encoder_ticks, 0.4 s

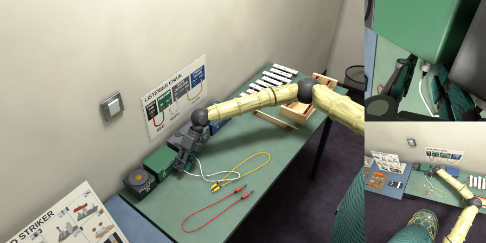R joints 78 31 94 88 -77 -56 51, 815 73 41, 0 62 -78, -1 -78 -62, 36. Torso joints 574. Camera 143 692 1133, 53 -52 -67, -75 -66 -9
2941,2397,3113,3054,1177,1413,2625,36,574

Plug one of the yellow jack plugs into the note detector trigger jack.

2953,2421,3111,3092,1170,1415,2598,36,574
